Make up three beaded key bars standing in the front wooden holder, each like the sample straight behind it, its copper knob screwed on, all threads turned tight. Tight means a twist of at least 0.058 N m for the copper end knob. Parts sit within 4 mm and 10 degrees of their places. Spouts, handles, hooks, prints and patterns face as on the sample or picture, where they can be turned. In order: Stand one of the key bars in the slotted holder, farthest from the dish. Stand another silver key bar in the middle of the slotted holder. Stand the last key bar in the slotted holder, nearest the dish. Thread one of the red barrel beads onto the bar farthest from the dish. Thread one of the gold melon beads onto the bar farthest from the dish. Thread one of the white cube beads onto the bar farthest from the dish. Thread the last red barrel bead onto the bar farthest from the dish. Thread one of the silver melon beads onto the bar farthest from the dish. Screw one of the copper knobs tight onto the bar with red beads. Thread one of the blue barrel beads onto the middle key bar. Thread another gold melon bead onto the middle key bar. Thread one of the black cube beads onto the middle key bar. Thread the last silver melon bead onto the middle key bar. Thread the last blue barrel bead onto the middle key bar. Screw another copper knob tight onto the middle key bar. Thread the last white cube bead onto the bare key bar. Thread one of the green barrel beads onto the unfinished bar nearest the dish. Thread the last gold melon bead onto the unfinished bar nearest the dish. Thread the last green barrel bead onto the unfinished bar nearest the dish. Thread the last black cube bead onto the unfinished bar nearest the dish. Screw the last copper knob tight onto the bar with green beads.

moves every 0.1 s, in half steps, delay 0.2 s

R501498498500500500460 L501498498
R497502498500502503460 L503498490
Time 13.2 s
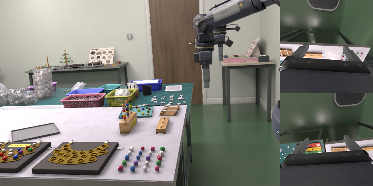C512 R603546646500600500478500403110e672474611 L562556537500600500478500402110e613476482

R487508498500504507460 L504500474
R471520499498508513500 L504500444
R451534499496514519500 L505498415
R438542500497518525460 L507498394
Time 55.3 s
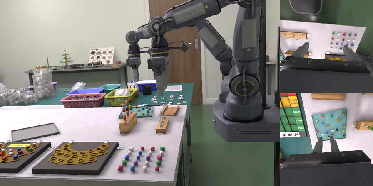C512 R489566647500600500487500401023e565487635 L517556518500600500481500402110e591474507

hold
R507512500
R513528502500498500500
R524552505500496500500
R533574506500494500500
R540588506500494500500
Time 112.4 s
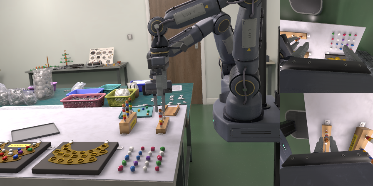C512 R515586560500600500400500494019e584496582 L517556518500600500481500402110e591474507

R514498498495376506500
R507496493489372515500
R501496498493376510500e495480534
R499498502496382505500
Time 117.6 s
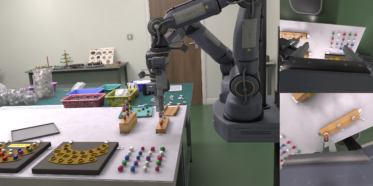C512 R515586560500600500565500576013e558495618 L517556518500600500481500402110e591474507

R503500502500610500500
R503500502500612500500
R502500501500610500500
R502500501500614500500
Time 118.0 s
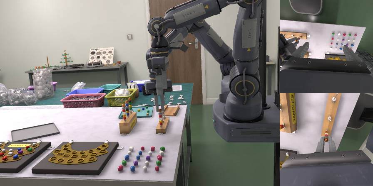C512 R515586560500600500600500501013e563493612 L517556518500600500481500402110e591474507

R502500501500614500500
R502502501500614500500
R502502501500610500500
R503502502500614500500
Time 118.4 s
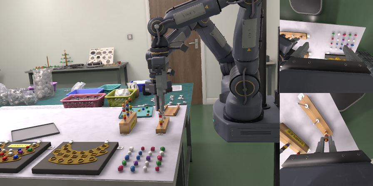C512 R515586560500600500568500427013e567491607 L517556518500600500481500402110e591474507

R503502502500612500500
R503502502500612500500e525502461
R503502502500614500500
R503502502500614500500
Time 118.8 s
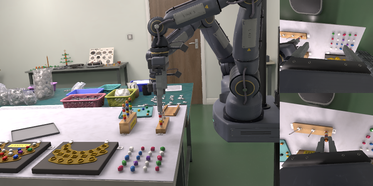C512 R515586560500600500493500400013e572491600 L517556518500600500481500402110e591474507

R502502501500612500500
R502502501501614498500
R503502502501612498500
R503502502500614500500
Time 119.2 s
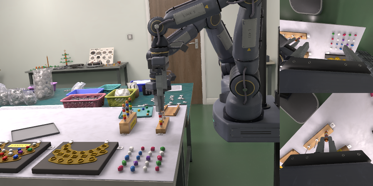C512 R515586560500600500421500439013e577492593 L517556518500600500481500402110e591474507

R504502501502616497500
R503502500504612498500
R502502501503586500500
R503502502500544500500
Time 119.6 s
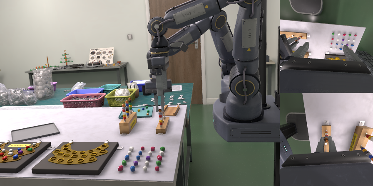C512 R515586560500600499402500518013e582494586 L517556518500600500481500402110e591474507

hold
hold
hold
R503502502500498500510
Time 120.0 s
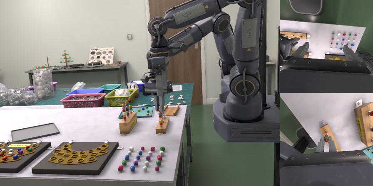C512 R515586560500600500417500555013e584496583 L517556518500600500481500402110e591474507

R503502502500498500506
hold
hold
R503500502500474500500
R503498502500430500500e489492515
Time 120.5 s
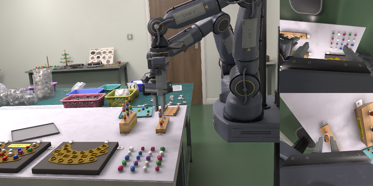C512 R515586560500600500416500555022e584496582 L517556518500600500481500402110e591474507

R503498502500400500500
R502498501500388500500
R502498501500388500500
R502496501500384500500
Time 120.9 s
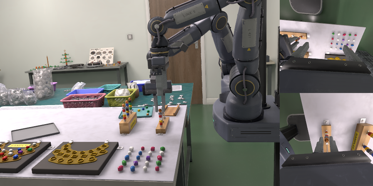C512 R515586560500600500400500505019e582494585 L517556518500600500481500402110e591474507

R510496497496378502500
R515498493490370510500
R505494496489376515500
R500496500494380508500
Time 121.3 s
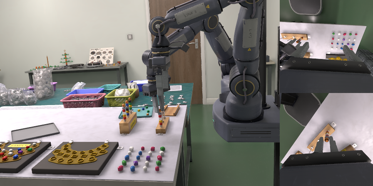C512 R515586560506600502427505432019e574494592 L517556518500600500478500402110e592474507

R499498502496382505500
R499500502499384502500
R502500501499386502500e482502524
R502498501499386502500
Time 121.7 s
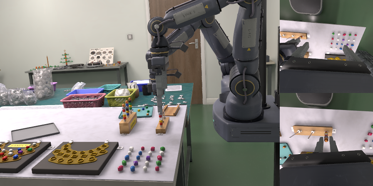C512 R515586560501600500505500400019e572491600 L517556518500600500481500402110e591474507

R503498502500386500500
R502498504500388500500
R500498503500386500500
R502498501500386500500
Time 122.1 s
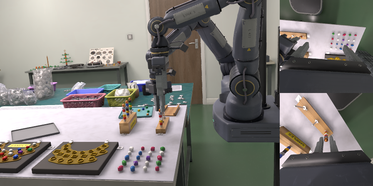C512 R515586560501600500577500437019e567491606 L517556518500600500481500402110e591474507

R502498501500386500500
R502498501499386502500
R503498502499388502500
R503500502500388500500
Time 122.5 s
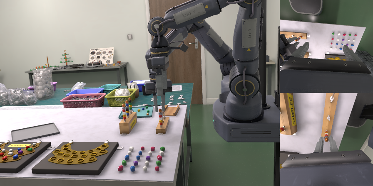C512 R515586560500600500599500515019e562493613 L517556518500600500481500402110e591474507

R503500500500386500500
R502498501500386500500
R503498502500386500500
R502498501500388500500
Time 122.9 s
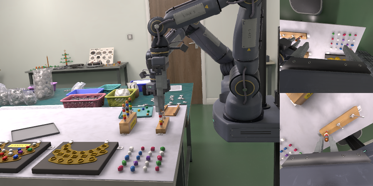C512 R515586560500600500555500584019e557496618 L517556518500600500481500402110e591474507

R502498501500386500500
R502498501498386499500
R503498502500388500500
R503500502499386502500
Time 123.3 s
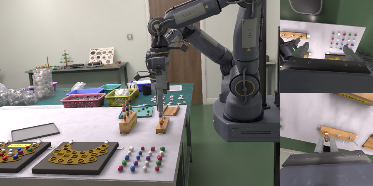C512 R515586560500600500475500597019e553500623 L517556518500600500481500402110e591474507

R503500502500414500500
R502498501500458500500
R502498501500488500500
hold
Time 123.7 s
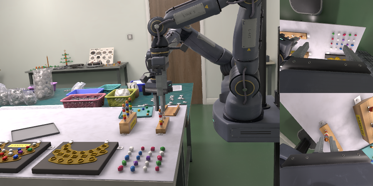C512 R515586560500600500419500558019e549504627 L517556518500600500481500402110e591474507

hold
hold
R502498501500500500489
hold
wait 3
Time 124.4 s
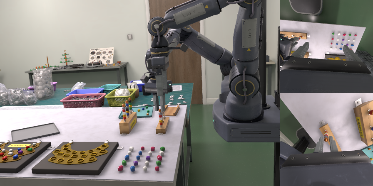C512 R515586560500600500418500557019e549504627 L517556518500600500481500402110e591474507

hold
R503498500500508500500
R503498500500546500504
R503500502499588502500
